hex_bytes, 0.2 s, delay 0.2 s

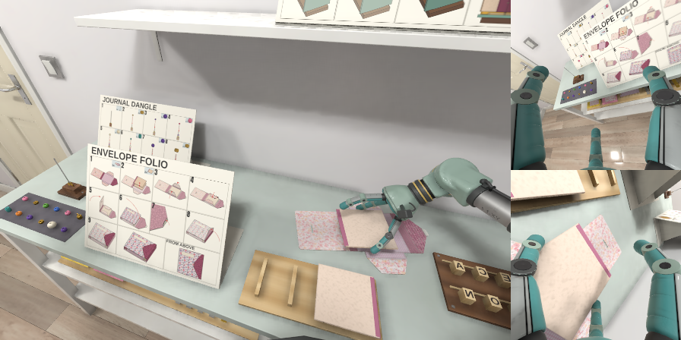R 290 523 441, -72 69 6, -27 -36 89, 142, tips 0 -86 145, 61 35 148, -74 44 145. L -481 311 181, 8 42 91, 99 5 -12, 142, tips 0 82 147, 71 -41 147, -71 -41 147. Base. Camera 607, 0 62 79, 100 0 0

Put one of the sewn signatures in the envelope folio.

74B80D7917F98217FF1A480080380C7F97FB80D800800800802803803800800800000800800800800800800800800800800800800
